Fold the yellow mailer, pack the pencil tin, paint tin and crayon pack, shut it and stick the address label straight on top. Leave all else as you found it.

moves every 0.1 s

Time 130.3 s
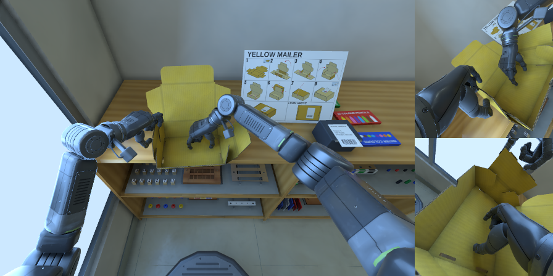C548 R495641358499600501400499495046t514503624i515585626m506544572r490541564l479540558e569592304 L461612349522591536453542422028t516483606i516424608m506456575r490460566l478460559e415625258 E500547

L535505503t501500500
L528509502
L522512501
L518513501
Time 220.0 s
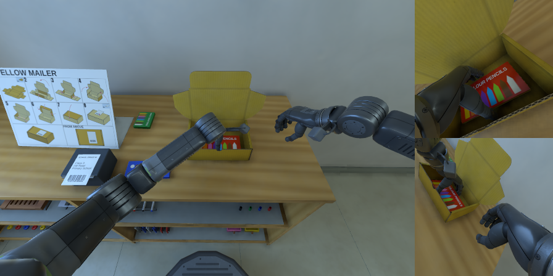C548 R566611348491599515451483586026t515526624i521567625m504568626r488568621l472570609e633562261 L512640362507600500497500400096t515511623i522395624m504392625r488393622l472397603e444609292 E500547

Lt500501500m500501500
Lm500502500
Lm500503500
hold
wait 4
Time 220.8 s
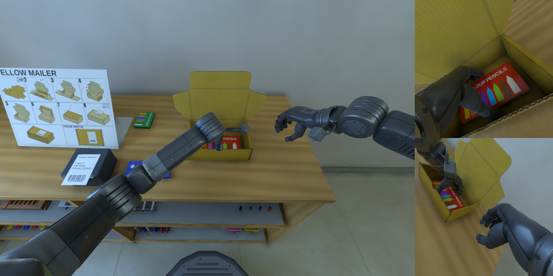C548 R566611348491599515451483586026t515526624i521567625m504568626r488568621l472570609e633562261 L512640362507600500497500400096t515512623i522395624m504393625r488393622l472399604e444609292 E500547

L499491498
L499477498e499492508
L499461496e499487512
L498451493e500484513
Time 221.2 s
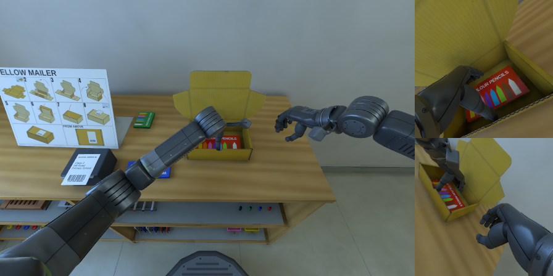C548 R566610348491599515451483586026t515526624i521567625m504568626r488568621l472570609e633562261 L512632361507600500497500400096t515512623i522395624m504393625r488393622l472399604e444607294 E500547

L491452489
L478463485
L463477482500499500500e464493502
L452490479e452497495
